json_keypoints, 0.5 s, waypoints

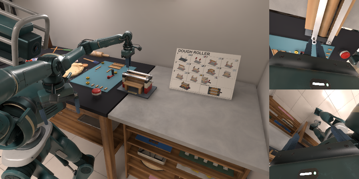R 199 -120 1133, 0 -1 -100, -84 -54 1, 110. L 449 515 1064, 1 0 -100, -49 -87 0, 15. Base. Camera 469 -648 1573, 2 85 -52, 100 -2 0
{"right": {"points": [199.6, -119.7, 1253.1, 254.2, -85.5, 1132.8, 144.5, -155.3, 1133.4]}, "left": {"points": [447.9, 515.4, 1183.7, 440.1, 500.2, 1063.6, 457.3, 530.8, 1063.7]}, "base": [0.0, 0.0, 0.000]}

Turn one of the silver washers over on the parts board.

{"right": {"points": [199.7, -119.8, 1253.0, 254.2, -85.5, 1132.7, 144.5, -155.3, 1133.4]}, "left": {"points": [450.2, 516.2, 1166.7, 442.3, 503.6, 1046.7, 457.1, 529.8, 1046.8]}, "base": [-0.1, 0.2, 0.000]}
